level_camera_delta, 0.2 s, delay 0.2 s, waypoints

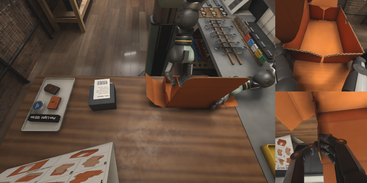R 169 431 303, -1 81 -59, 100 0 -2, 0, tips 0 -12 143, 23 2 146, 0 2 146, -23 2 145. L 379 579 347, -86 51 -1, -1 -1 100, 126, tips 0 90 136, 23 -90 138, 0 -81 142, -23 -80 143. Base. Camera 612, 1 86 52, 100 -2 0

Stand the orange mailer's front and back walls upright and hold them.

R499499447539499500501t500525484i500484492m500485492r500488493 L500501501500501500489t500475511i500508504m500513506r500526508 B500500500
